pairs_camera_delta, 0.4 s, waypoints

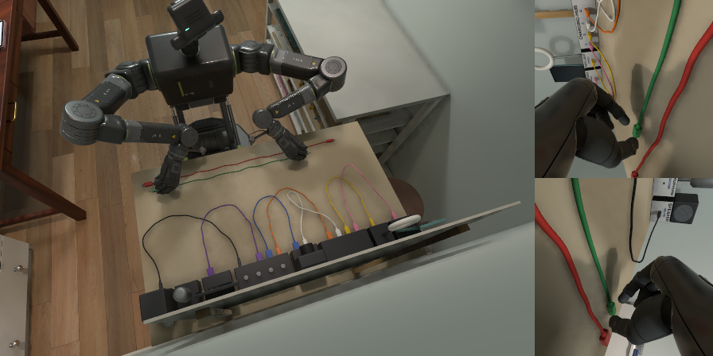R -397 33 1040, -78 46 43, 30 87 -40, 9, tips 15 30 125, 16 64 125, 6 44 74, -10 40 66, -22 39 60. L 140 -102 1138, 71 9 70, -30 -87 40, 9, tips 15 -30 124, 16 -64 126, 7 -44 74, -10 -40 66, -22 -39 60. Base. Camera 997, 6 -43 -90

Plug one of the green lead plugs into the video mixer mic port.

R: position x=-1 y=+5 z=+10 rotation rx=+0.1 ry=+0.3 rz=+0.1 grip=+1 thumb thumb_x=+0 thumb_y=+0 thumb_z=+0 index index_x=+0 index_y=+0 index_z=+0 middle middle_x=+0 middle_y=+0 middle_z=+0 ring ring_x=+0 ring_y=+0 ring_z=+0 little little_x=+1 little_y=+1 little_z=+0 | L: position x=+0 y=+4 z=+10 rotation rx=-0.1 ry=+0.1 rz=+0.5 grip=+1 thumb thumb_x=+0 thumb_y=+1 thumb_z=+1 index index_x=+0 index_y=+0 index_z=+0 middle middle_x=+0 middle_y=+1 middle_z=-1 little little_x=+0 little_y=+0 little_z=+0 | base forward=+0 left=+0 turn_left=+0.0
